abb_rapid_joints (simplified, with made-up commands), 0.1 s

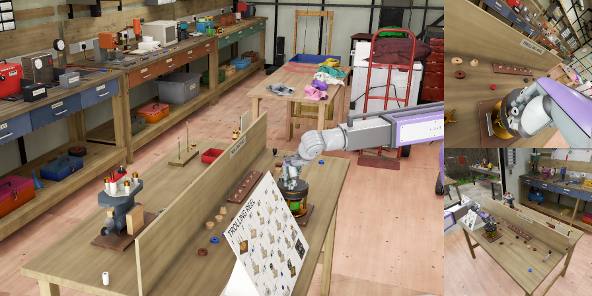R joints -32 85 138 -37 -80 84, 659 255 147, -1 0 -100, 68 -73 0, 16, tips 16 30 122, 24 61 123, 6 61 122, -8 28 65, -17 31 57. Torso joints 701. Base. Camera 333 1837 907, 33 -87 -36, -94 -35 0
MoveAbsJ [-31.9,85.0,138.0,-36.9,-79.6,83.8], v10, fine, tool0;
g_MoveTo 16.3;
Set_thumb [15.6,29.9,122.1];
Set_index [24.0,60.8,122.6];
Set_middle [5.8,61.4,122.0];
Set_ring [-7.9,28.2,64.8];
Set_little [-17.2,30.8,56.9];
Set_torso [701.4];
Set_base [0.0,0.0,0.0];

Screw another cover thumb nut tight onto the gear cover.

MoveAbsJ [-28.5,84.6,87.2,-29.2,-59.7,53.8], v1500, fine, tool0;
g_MoveTo 20.1;
Set_thumb [14.8,27.8,122.0];
Set_index [24.0,63.8,122.6];
Set_middle [5.8,63.1,122.0];
Set_ring [-7.9,28.2,67.8];
Set_little [-17.2,30.8,58.9];
